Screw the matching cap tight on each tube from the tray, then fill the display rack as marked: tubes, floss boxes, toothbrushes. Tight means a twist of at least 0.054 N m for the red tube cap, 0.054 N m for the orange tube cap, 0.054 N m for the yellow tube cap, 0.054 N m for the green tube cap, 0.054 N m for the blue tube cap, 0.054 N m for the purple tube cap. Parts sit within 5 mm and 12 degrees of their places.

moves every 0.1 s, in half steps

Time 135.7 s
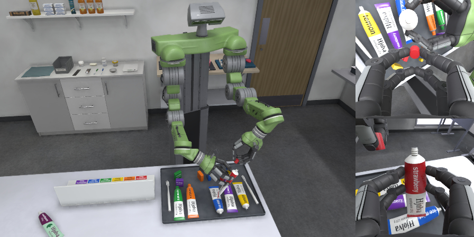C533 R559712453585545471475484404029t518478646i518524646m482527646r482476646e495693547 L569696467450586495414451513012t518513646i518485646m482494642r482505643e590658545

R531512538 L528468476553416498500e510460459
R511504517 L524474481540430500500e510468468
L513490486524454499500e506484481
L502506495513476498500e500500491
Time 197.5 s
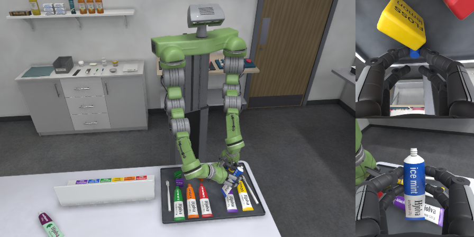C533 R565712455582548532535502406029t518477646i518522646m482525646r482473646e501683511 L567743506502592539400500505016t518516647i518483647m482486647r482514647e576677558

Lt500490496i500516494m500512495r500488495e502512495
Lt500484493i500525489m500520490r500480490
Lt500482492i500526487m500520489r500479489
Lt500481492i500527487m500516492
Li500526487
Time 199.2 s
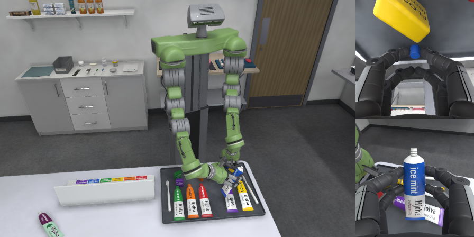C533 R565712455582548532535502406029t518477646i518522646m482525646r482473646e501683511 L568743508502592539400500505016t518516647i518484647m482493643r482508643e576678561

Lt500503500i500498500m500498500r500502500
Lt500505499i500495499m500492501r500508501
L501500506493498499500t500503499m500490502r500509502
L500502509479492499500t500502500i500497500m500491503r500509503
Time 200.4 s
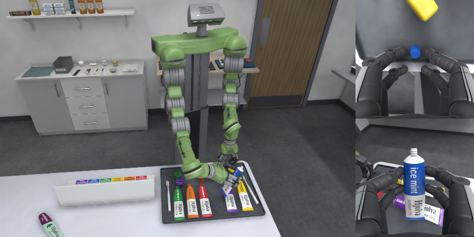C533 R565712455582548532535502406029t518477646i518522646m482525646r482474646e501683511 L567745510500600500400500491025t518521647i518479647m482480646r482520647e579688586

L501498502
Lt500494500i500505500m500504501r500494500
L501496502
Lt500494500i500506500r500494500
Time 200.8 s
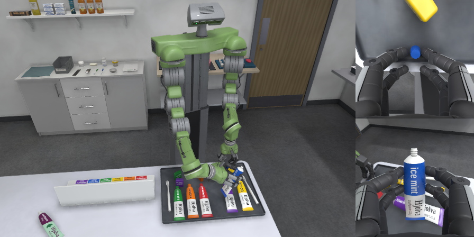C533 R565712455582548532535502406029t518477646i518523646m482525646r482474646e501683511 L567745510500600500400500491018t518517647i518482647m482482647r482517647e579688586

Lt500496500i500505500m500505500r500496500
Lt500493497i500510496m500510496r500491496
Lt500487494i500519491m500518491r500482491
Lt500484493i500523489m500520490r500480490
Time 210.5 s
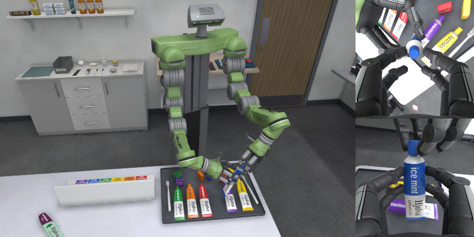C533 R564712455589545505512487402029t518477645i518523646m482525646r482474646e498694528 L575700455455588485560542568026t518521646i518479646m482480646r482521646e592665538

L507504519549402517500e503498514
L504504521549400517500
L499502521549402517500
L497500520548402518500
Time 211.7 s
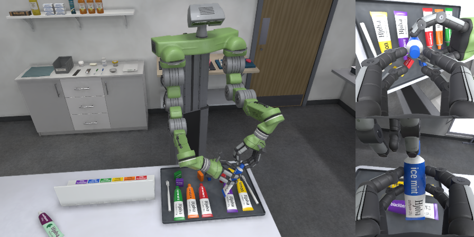C533 R565712455589545505512487402029t518477645i518523646m482525646r482474646e498694528 L572699462455588484411454494026t518521646i518479646m482480646r482521646e590661547

L492492502527446509500t500496500i500504500m500504500r500493500e495494496
L495496503519464506500t500496500i500504500r500491500e499500494
L498496501508482503500t500496500i500504500r500496500
Lt500496500i500504500m500504500r500496500
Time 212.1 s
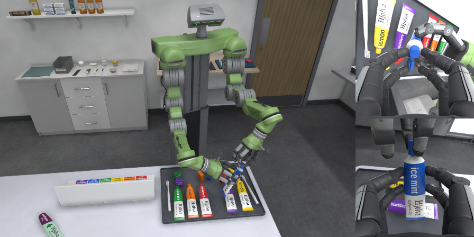C533 R564712455589545505512487402029t518477645i518523646m482525646r482474646e498695528 L570699462456588484420453462018t518517646i518483646m482483646r482514646e589661547

L500498504500500500500t500496500i500504500
Lt500501500i500499500m500504500
L502500504498504501500t500497499i500505498m500502499r500497499
L505500504490518498500t500490496i500515494m500511495r500488495
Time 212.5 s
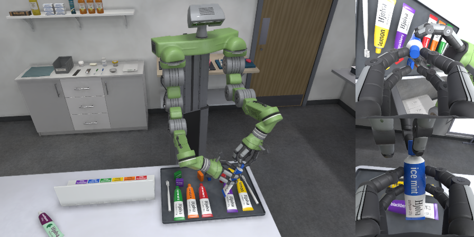C533 R564712455589545505512487402029t518477645i518523646m482525646r482474646e498695528 L570699462456588484420453463016t518515647i518484647m482487646r482512646e589661547

L507502505481534494500t500483492i500524489m500520490r500479489
L510504506472556490500t500482492i500526488m500521490r500479489
L512504505463576485500t500482492r500483491
L514504502454590485500
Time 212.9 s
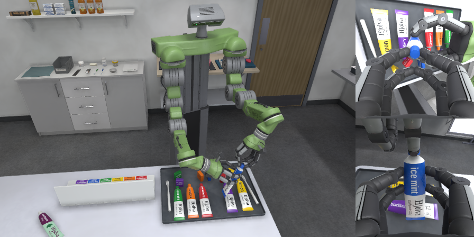C533 R565712455589545505512487402029t518477646i518523646m482525646r482474646e498695528 L572700462456588484410456506012t518513646i518486646m482494643r482504643e590663547

L515504499449598484500
L515504494448602482500
L513504491448604482500
L512502489448604482500
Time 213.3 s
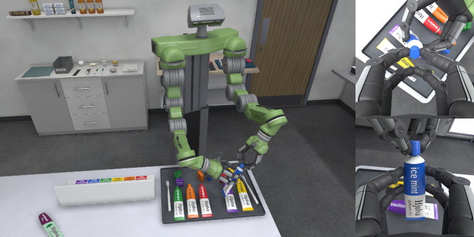C533 R565712455589545505512487402029t518477645i518523646m482525646r482474646e498695528 L575701460455588484440483578012t518513646i518486646m482494643r482504643e592667544

L510500488448604482500
L504498487447604480500
L502496486447604480500
L497494486448604482500
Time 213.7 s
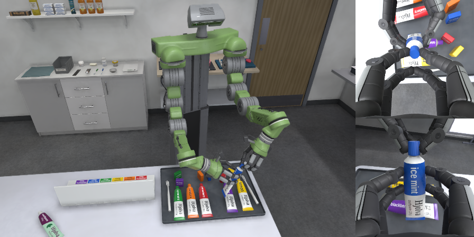C533 R565712455589545505512487402029t518477646i518523646m482525646r482474646e498695528 L576701457456588485512522597012t518513646i518486646m482494643r482504643e593669539

L494492488448604482500
L493490490448604482500
L489490492448604482500
L487490496448604482500
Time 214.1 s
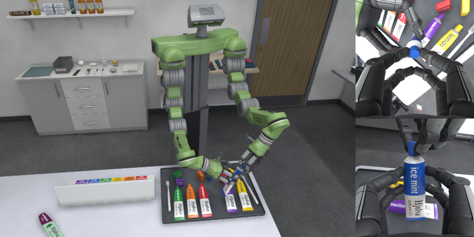C533 R565712455589545505512487402029t518477646i518523646m482525646r482474646e498695528 L575700454456589486576545547012t518513646i518486646m482494643r482504643e592669536

L487490500446604483500
L484490504446602483500
L484490508448602482500
L485492510448604482500
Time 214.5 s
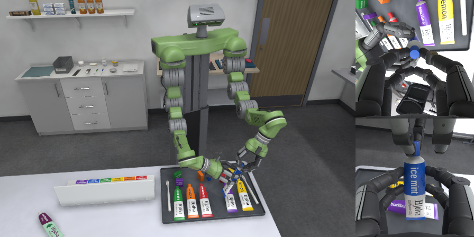C533 R565712455589545505512487402029t518477646i518523646m482525646r482474646e498695528 L571698453456589485586536464012t518513646i518486646m482494643r482504643e590671535

L487492514448604482500
L489494517448604482500
L492496520448604482500
L495500521448604482500
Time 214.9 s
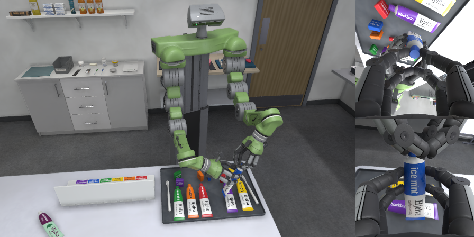C533 R564712455589545505512487402029t518477646i518523646m482525646r482474646e498695528 L568697456456588484535501406012t518513646i518485646m482494643r482504643e589675536

L498500521450602481500
L501500520452594482500
L505502518456586484500
L506502515464574487500
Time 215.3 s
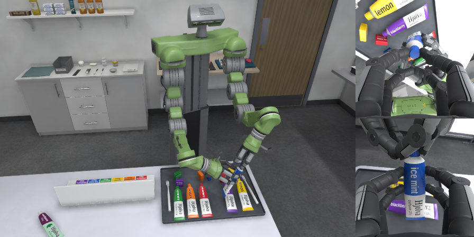C533 R564712455589545505512487402029t518477646i518523646m482525646r482474646e498695528 L568698459456588483465467412012t518513646i518485646m482494643r482504643e589679538

L506502512469562489500
L505502511475552490500
L505502511478544493500
L505500509481536494500t500485493i500522490m500513494r500487493
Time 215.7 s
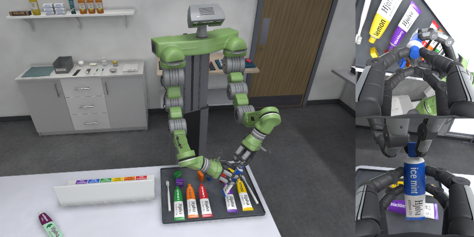C533 R564712455589545505512487402029t518477646i518523646m482525646r482474646e498695528 L569699461456588484433456441012t519513646i518485646m482494643r482504643e590681538

L505500506484532495500t499483493i500525489m500515493r500485492
L505500506487528496500t499483492i500526488m500516492r500483491
L505500504489522497500
L503500505494512496500
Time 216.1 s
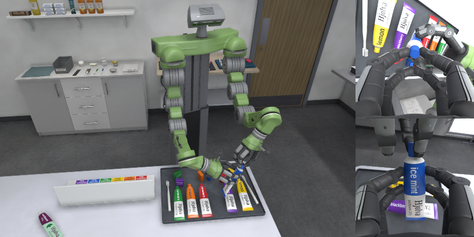C533 R565712455589545505512487402029t518477646i518523646m482525646r482474646e498695528 L570699462456588484421453461012t520513646i518486646m482494643r482504643e590682539

L500498504497504499500
L500498504
hold
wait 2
L502496504t499491496i501513495m500508496r500491496
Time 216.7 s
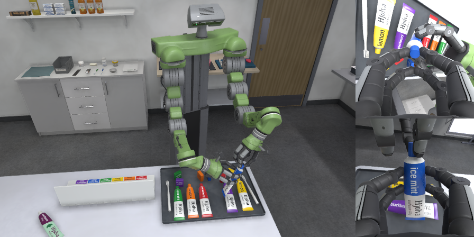C533 R565712455589545504511487401029t518477646i518523645m482525646r482474646e498695528 L570699462456588484420453462012t520513646i518486646m482494643r482504643e590682539

Lt500501500i500501500m500501500r500499500
Li500499500m500499500r500501500
Lt500501500i500499500m500499500r500502500
R501498502501498502500 Lt500501500i500498500m500498500
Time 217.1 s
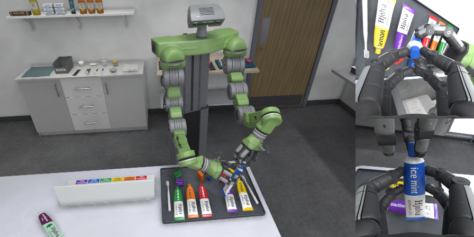C533 R564712455589545505512487402029t518477646i518522646m482525646r482474646e498695528 L570699462456588484420453462016t520515647i518484647m482492644r482506644e590682539

Lt500503500i500498500m500498500r500502500
Lt499506499i500494499m500492501r500510501
R500498504 Lt499505500i500495500m500491502r500512502
Lt499503500i500498500m500491502r500511502
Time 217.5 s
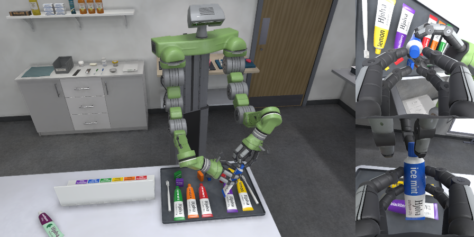C533 R565712455589546506513488402029t518477646i518522646m482525646r482474646e498695527 L570699461456588484420453463025t519520646i518479646m482486645r482514645e590682539

L501496506m500494502r500507502
Lm500496501
hold
Lr500501500
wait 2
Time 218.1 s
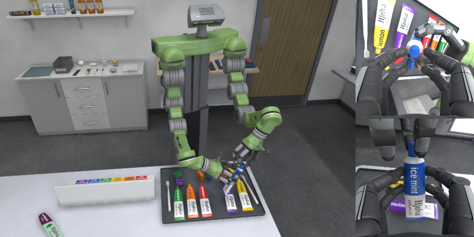C533 R564712455589546506513488402029t518477646i518522646m482525646r482474646e498695527 L570699462456588484420453463026t519521646i518479647m482480646r482520647e590682539

L514474509503494501500
L529458517508484503500
L555482532514472506500
R500500504498500501500 L579520549520460508500t499503500i500497500m500496500r500503500
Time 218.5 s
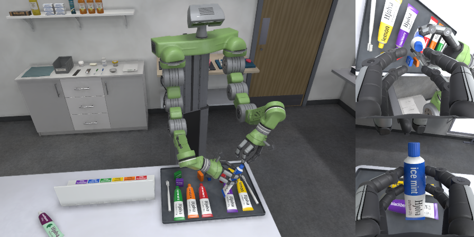C533 R564712455589546506513488402029t518477646i518522646m482525646r482474646e498695527 L576694464456588484426454451026t519521646i518479647m482479646r482521646e593679540

R492510506485492510500 L597542562528446510500t499507500i500493500m500493500r500507500
R483524506471482522500 L603550569533436512500i500493500m500493500r500507500e538510566
R476532506460470532500e509494486 L603552573536430513500t500504500
R473534505453460540500 L601552574538426512500
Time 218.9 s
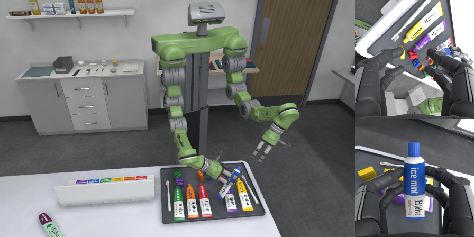C533 R561717456581559507528473408029t518477646i518522646m482525646r482474646e499694527 L598704478455588483461464415039t518528646i518473647m482473646r482527647e602682555

R473534505453454544500 L597556576540422513500
R475526504455450543500 L596550577542416512500
R479528506461448542500 L594550582546412506500
R479528506466444544500 L591548586547408500500
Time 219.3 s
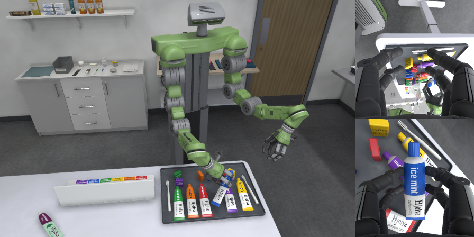C533 R555725456555583508568461437029t518477646i518522646m482525646r482474646e503693524 L619716495458590484522493403040t518528647i518472647m482472646r482528647e607684568

R478528505471442544500 L586546584546404494500
R478530505475440544500 L581544582545402488500
R476534506482438543500 L574540583541402483500
R475534504487440540500 L570536583537402481500
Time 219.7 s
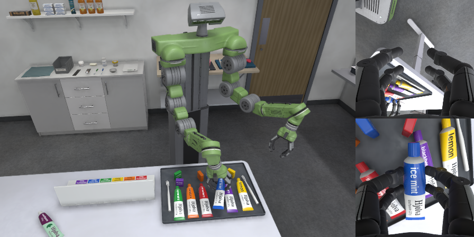C533 R549732457522597509596481481029t518477646i518522646m482525646r482474646e509691522 L637726512474596489581515444040t518528647i518472647m482472646r482528647e606686578

R477534503492450533500 L568536584532398479500
R484534504496464527500e521516494 L565534588526396480500
R490534503498480514500 L563532591519396481500e480482544
R496532502t500507497i500490497m500486496r500513496e506522499 L560530595516392483500e480482544
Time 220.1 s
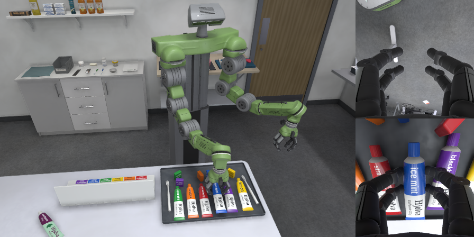C533 R545740458500600509600500510029t518477646i518522646m482525646r482474646e513693521 L652734531493600496598508520040t518528647i518472647m482472646r482528647e603688587

R498522501t500503499i500496499m500495499r500505499e502520499 L560526600511388487500
R498522505t500499500i500501500m500501500r500499500e501518502 L555530607508386494500
R500504500t500499500i500501500r500499500 L554520609503386496500e497508533
Rt500498500i500502500m500502500r500498500 L549522612501384497500e499512532
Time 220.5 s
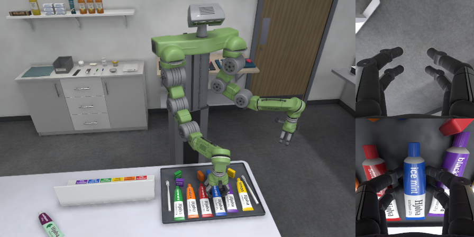C533 R545744457500600509600499510033t518475646i518524646m482527647r482472646e513696521 L665740554500600500550501587040t518528647i518472647m482472646r482528647e601688596

Rt500498500i500502500m500502500r500498500 L542516618502384499500e498506530
Rt500497500i500503500m500504500r500497500 L537510620502384499500e499506528
Rm500503500 L529504622502384499500e498504526
Rt500497500i500504500r500499500 L524500625500384500500e499508525
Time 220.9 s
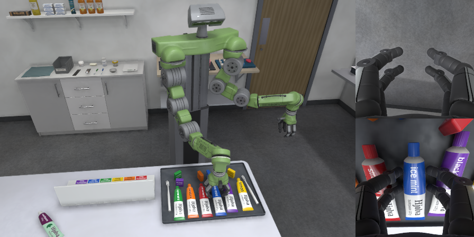C533 R545744457500600509600499510038t518472646i518527646m482530647r482469646e513697521 L673742579500600500466500594040t518528647i518472647m482472646r482528647e600689602

L517490629502382499500e499502525
Rt500498501 L509486631502384499500e499502525
L502478631502386499500e501498524
Ri500501501 L498470632500388500500e507496523
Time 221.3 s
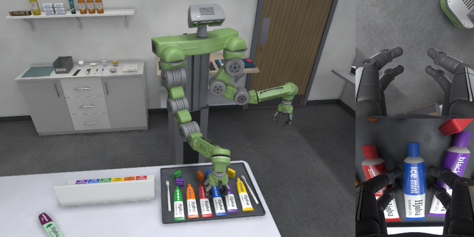C533 R545744457500600509600499510044t518470647i518530646m482530647r482469646e513697521 L676740607500600499406500535040t518528647i518472647m482472646r482528647e600689608

L493462632503390501500e511492526
L490456629503394501500e514488527
L485448624503398501500e517482529
L484442623502402499500e522478534
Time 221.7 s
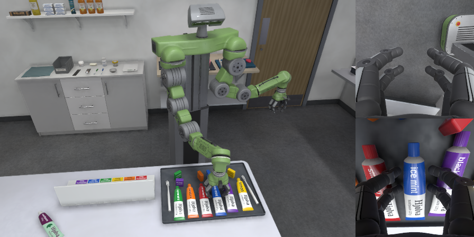C533 R545744457500600509600499509045t518470647i518531647m482531647r482469646e513696521 L674731635500600499409500457040t518528647i518472647m482472646r482528647e602687614

Re500500500 L485436620502408499500e527472540
Rt500499500e500504500 L488430616501412502500e532460544
Re502506499 L493424614501418502500e537450551
Re502506499 L501422607503426501500e539440554
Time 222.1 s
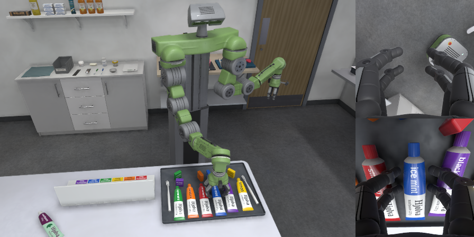C533 R545744457500600509600499510045t518469647i518531647m482531647r482469646e513697521 L672717660500600499454499411040t518528647i518472647m482472646r482528647e609678624

L511424596502436499500
L515432578502450499500
L510458546502472499500
hold
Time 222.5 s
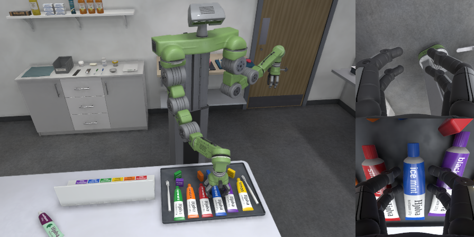C533 R545744458500600509600499510046t518469647i518531647m482531647r482469646e514697521 L675704676500600499490499401040t518528647i518472647m482472646r482528647e616666633

hold
hold
hold
L498498501500500500500
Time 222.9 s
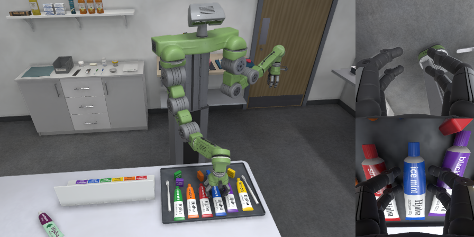C533 R545744457500600509600499509046t518469647i518531647m482531647r482469646e514697521 L675703676500600500490500401040t518528647i518472647m482472646r482528647e616666633

R496498502
R494500501
L496500502
hold
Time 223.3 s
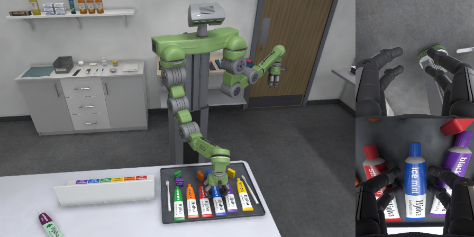C533 R545744457500600509600499510046t518469647i518531647m482531647r482469646e513698521 L675704676500600500490500401040t518528647i518472647m482472646r482528647e616666633

R498498501
hold
R498486501
R498464501
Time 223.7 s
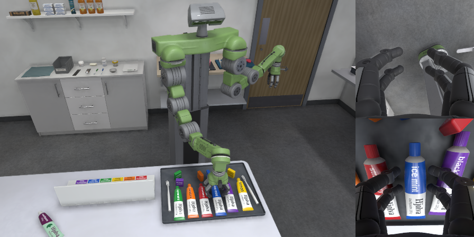C533 R545742457500600509600499510046t518469647i518531647m482531647r482469646e513697521 L675704676500600500490500401040t518528647i518472647m482472646r482528647e616666633

R498446501499520503500
R497442499500556504500
R497444499499588507500
R496448497500604509500
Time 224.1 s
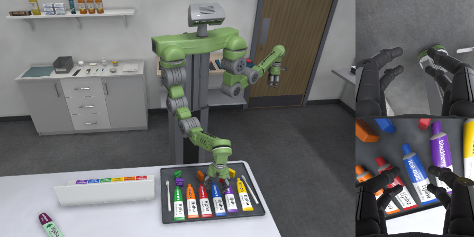C533 R545730457500600508593503464046t518469647i518531647m482531647r482469646e514689520 L675704676500600500490500401040t518528647i518472647m482472646r482528647e616666633

R499450498500612509500
R498454496500612509500
R500456496500614509500
R497458495498614510500
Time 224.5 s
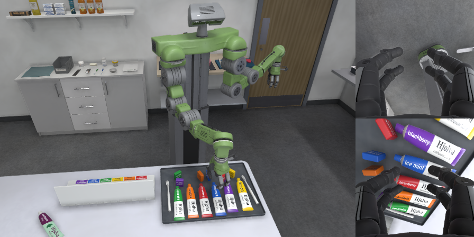C533 R545721456499600508535508407046t518469647i518531647m482531647r482469646e514677519 L675704676500600500490500401040t518528647i518472647m482472646r482528647e616666633

R497466495498614510500
R498482492500612509500
R498502492500612509500
R499522494498612510500
